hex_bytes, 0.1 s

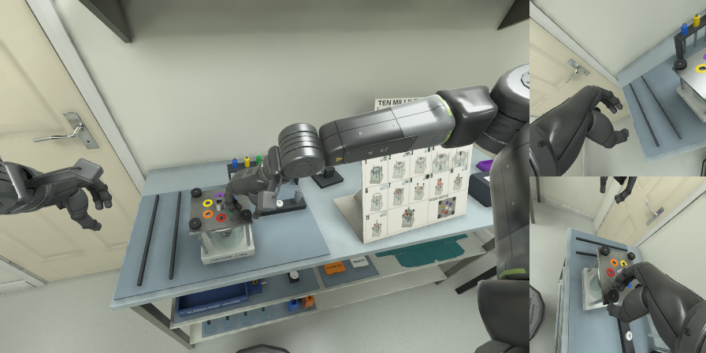R -41 401 308, 0 100 0, -92 0 38, 33, tips 15 23 124, 23 70 126, 6 71 125, -10 40 66, -22 39 59. L -335 349 260, -1 100 0, 30 1 -96, 40, tips 15 -19 124, 24 -74 126, 6 -74 125, -10 -40 66, -21 -39 59. Base. Head -13 41. Camera 1405, 0 68 73, 100 -1 0

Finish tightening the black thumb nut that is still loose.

80080581B800800800A8A8008008008008008008008008008008008008008008008007FC802800800800962800800800800800800800800800800800800800800800800800800800800
